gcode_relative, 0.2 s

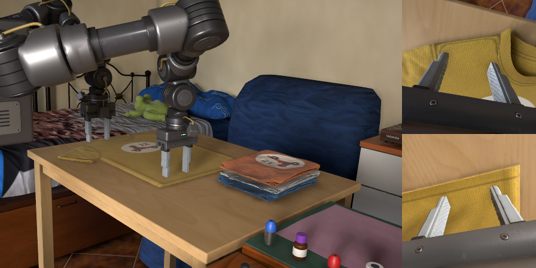R 490 -250 808, 0 0 -100, -100 -4 0, 61. L 474 167 808, -1 0 -100, 100 4 -1, 59. Base. Camera -205 -1117 1193, 65 72 -24, 75 -66 5

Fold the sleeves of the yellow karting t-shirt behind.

T1 G91 G1 X0.2 Y0.0 Z-7.3
T2 G91 G1 X0.3 Y0.2 Z-6.3
